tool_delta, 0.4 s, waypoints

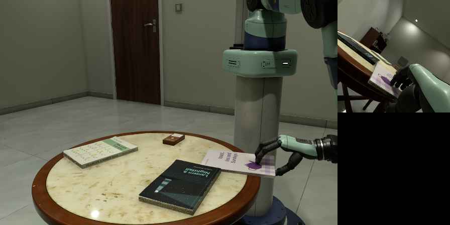R 277 355 740, -63 74 22, -70 -67 24, 40, tips 15 20 124, 21 74 126, 4 75 125, -12 75 122, -28 78 110. Camera 829, 0 25 97, 100 2 0

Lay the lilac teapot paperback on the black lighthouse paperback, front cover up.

R501510502500500500480t500507500i500487500m500496500r500487500l500485499
